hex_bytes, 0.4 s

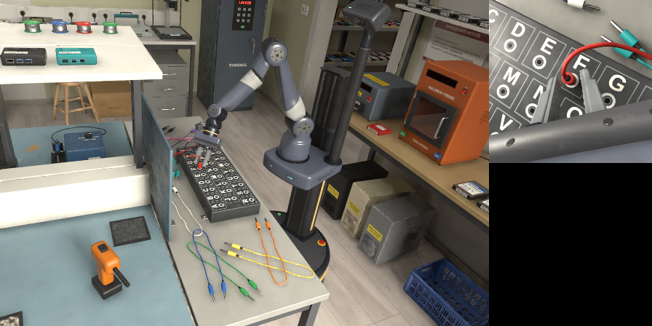R -87 849 1361, -22 82 -52, -93 -1 38, 26. Base. Camera 924, 6 52 85, 99 -12 0

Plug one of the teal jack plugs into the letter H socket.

7DD80362A800800800C25800800800
